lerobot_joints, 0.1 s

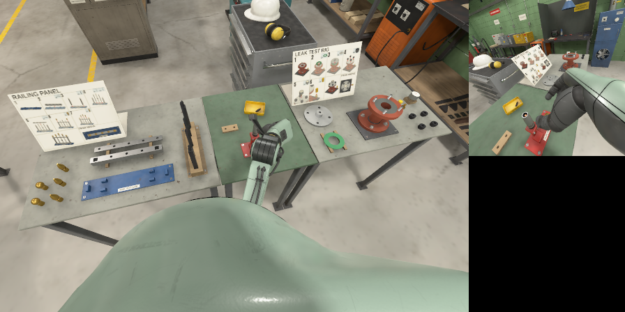R joints 31 1 124 -7 -69 65, 570 -275 1148, 69 10 -71, 15 -99 1, 29, tips 20 23 149, 19 89 150, 8 53 90, -13 48 79. Torso joints 826. Base. Camera 96 -17 1791, 50 -13 -86, -24 -97 0
{"j1.pos": 30.8, "j2.pos": 1.1, "j3.pos": 123.6, "j4.pos": -6.9, "j5.pos": -69.3, "j6.pos": 64.7, "grip.pos": 25, "thumb_x.pos": 19.8, "thumb_y.pos": 23.1, "thumb_z.pos": 148.9, "index_x.pos": 19.5, "index_y.pos": 88.9, "index_z.pos": 150.2, "middle_x.pos": 8.0, "middle_y.pos": 52.7, "middle_z.pos": 89.6, "ring_x.pos": -13.3, "ring_y.pos": 48.3, "ring_z.pos": 79.4, "t1.pos": 826.2, "forward.pos": 0.0, "left.pos": 0.0, "turn_left.pos": 0.0}

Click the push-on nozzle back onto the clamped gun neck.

{"done": true}
